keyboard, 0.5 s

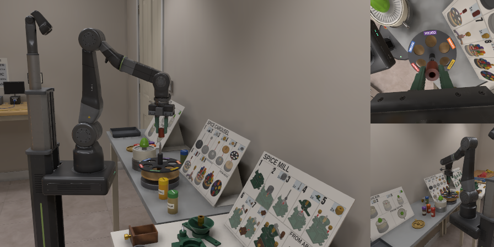R -100 393 1557, 0 100 0, 98 0 -19, 27. Camera 641, 0 22 97, 100 -2 0

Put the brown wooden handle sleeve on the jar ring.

> a3 f8 s12 x27
